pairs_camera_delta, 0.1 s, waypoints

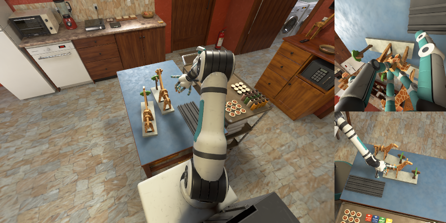R 86 -178 1039, -40 30 87, -58 64 -49, 5, tips 0 -10 145, 89 -29 145, 6 9 145, -6 9 145, -97 -31 142. Base. Camera 929, 0 -63 -78

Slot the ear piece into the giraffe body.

position x=-56 y=-17 z=-43 rotation rx=+0.1 ry=-7.3 rz=-8.0 grip=+15 thumb thumb_x=+0 thumb_y=+30 thumb_z=-25 index index_x=+0 index_y=+0 index_z=+0 middle middle_x=-13 middle_y=-25 middle_z=-21 ring ring_x=+13 ring_y=-24 ring_z=-21 little little_x=-3 little_y=-1 little_z=-2 | base forward=+0 left=+0 turn_left=+0.0
